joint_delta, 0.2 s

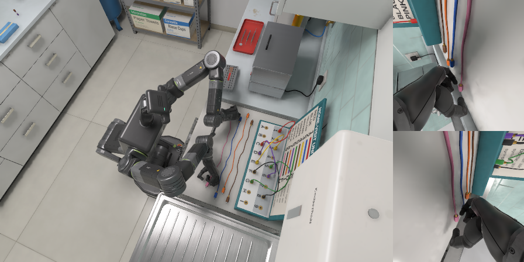R joints 143 8 -121 112 -90 108 -103, 458 -154 14, -21 -79 -57, 98 -17 -13, 22, tips 17 21 107, 17 72 108, 6 44 75, -10 40 66, -22 39 60. L joints 144 35 -126 127 74 -110 68, 447 302 14, -25 79 -56, -97 -21 14, 22, tips 17 -21 107, 17 -72 108, 7 -43 74, -10 -40 66, -21 -39 60. Torso joints 114. Base. Camera 589 -397 1222, -21 38 -90, 93 36 -7

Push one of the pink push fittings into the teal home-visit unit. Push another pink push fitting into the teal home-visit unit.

R498502498490499500489490t501508500i500495500m500500499r499500500l500500500 L499501500489500501495490t501492500i500505500r500501500l500499500 B500500500
